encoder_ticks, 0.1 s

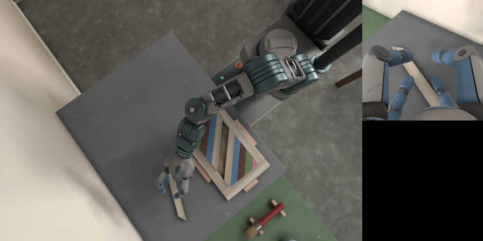R joints -54 69 39 89 -37 8 107, 758 180 941, 67 43 -60, 3 -83 -56, 53, tips 0 -36 158, 36 0 158, 0 36 158, -36 0 158. Torso joints 545. Base. Camera 682 138 1878, -11 -14 -98, -79 61 0
1430,2836,2491,3065,1632,2136,3268,53,0,-36,158,36,0,158,0,36,158,-36,0,158,545,0,0,2048

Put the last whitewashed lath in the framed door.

1511,2791,2534,3004,1522,2213,3215,53,0,-36,158,35,0,158,0,36,158,-37,0,158,545,0,0,2048
